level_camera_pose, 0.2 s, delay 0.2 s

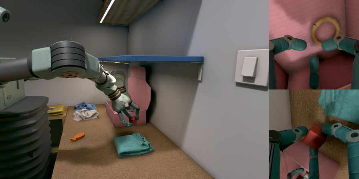R -6 293 799, 53 83 20, -85 51 14, 31, tips 0 -21 145, 22 12 146, -21 11 146. L -44 340 1028, 22 97 5, 83 -21 52, 29, tips 0 23 132, 19 -11 132, -20 -11 132. Base. Camera 385, 0 17 99, 100 -1 0
R498573450553583520415551514031t500500500i500500500m500500500 L489585507522597505583479552029t500500500i500500500m500500500 B500500500

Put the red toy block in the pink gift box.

R498573450553583520415551514015t500501499i486498495m514498495 L483575509546588510569457558034t500502500i503499500m498499500
